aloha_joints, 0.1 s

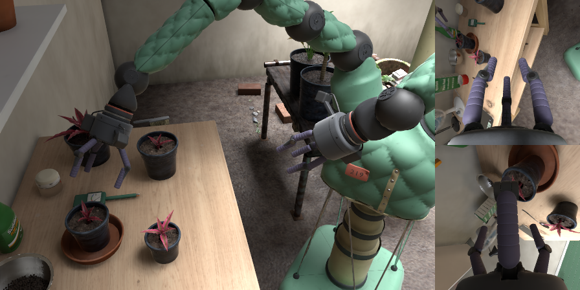R joints 27 47 -10 76 18 23 38, 746 -490 185, 68 4 -73, -73 -4 -69, 102. L joints -23 14 30 98 45 28 63, 474 -140 234, 12 -70 -70, -97 8 -24, 45. Torso joints 283. Camera 1054 93 741, -63 -47 -61, -59 81 -1
[-0.397, 0.249, 0.529, 1.706, 0.790, 0.497, 1.094, 0.44, 0.472, 0.812, -0.168, 1.322, 0.317, 0.396, 0.660, 1.00, 0.283]

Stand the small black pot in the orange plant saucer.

done
